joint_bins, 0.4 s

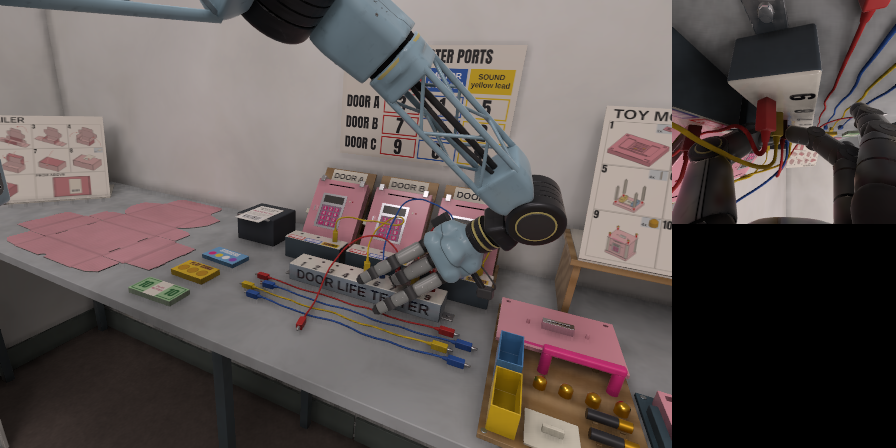R joints -41 80 -41 71 -93 -90 -58, 697 422 56, -43 60 -67, -83 -56 3, 4, tips 0 -16 158, 30 95 176, 0 12 161, -30 95 176. Torso joints 589. Base. Camera 375 -188 402, 27 90 -34, 96 -27 5

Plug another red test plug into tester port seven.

123 122 129 152 149 141 132 0 128 128 128 128 128 128 128 128 128 128 128 128 129 128 128 128
